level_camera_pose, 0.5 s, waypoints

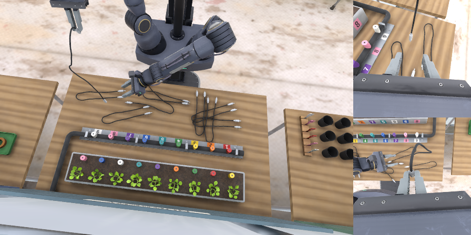R -334 629 581, -1 92 -38, -100 0 2, 10. L -217 970 500, -77 63 -11, -14 0 99, 44. Base. Camera 1957, 4 94 35, 100 -5 0
R416657395499592462400500502010 L446743375423563489486500599044 B500500500

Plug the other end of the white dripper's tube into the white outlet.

R416657395499592462400500502000 L423759370428568491488500599044
